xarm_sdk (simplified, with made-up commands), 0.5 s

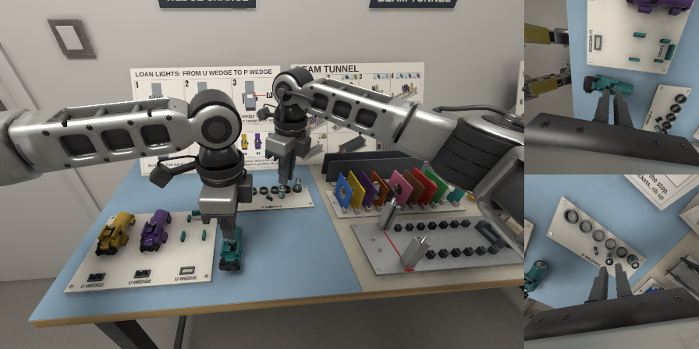R 545 -113 73, 0 0 -100, 73 -68 0, 14. L 399 21 77, 0 0 -100, 99 -13 0, 9. Base. Camera 127 -10 396, 80 -9 -59, -11 -99 0
right.set_servo_cartesian([545.1, -112.9, 72.6, -180.0, 0.0, 47.2])
right.set_gripper_position(110)
left.set_servo_cartesian([399.1, 21.1, 76.8, 180.0, 0.0, 82.4])
left.set_gripper_position(72)
base.move(0.0, 0.0, 0.0)

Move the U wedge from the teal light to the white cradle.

right.set_servo_cartesian([545.1, -112.9, 72.7, -180.0, 0.0, 47.2])
right.set_gripper_position(106)
left.set_servo_cartesian([400.0, 21.1, 53.0, 180.0, 0.0, 82.3])
left.set_gripper_position(75)
